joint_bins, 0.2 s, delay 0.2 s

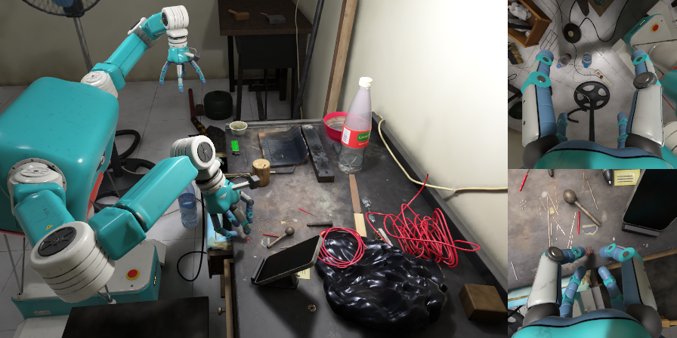R joints 101 85 -62 118 -99 87 27, 556 -324 50, 43 -10 -90, -79 -53 -32, 32, tips 0 -23 123, 23 0 123, 0 23 123, -23 0 123. L joints 115 93 -55 120 -57 109 -28, 394 316 144, 0 0 -100, 0 -100 0, 126, tips 0 73 123, 73 0 123, 0 -73 123, -73 0 123. Torso joints 84. Camera 528 -922 647, 8 81 -59, 100 -10 0

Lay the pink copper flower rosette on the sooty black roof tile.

124 129 128 128 127 121 118 66 128 128 128 128 128 128 128 128 128 128 128 128 126 132 129 127 127 128 123 255 128 128 128 128 128 128 128 128 128 128 128 128 128
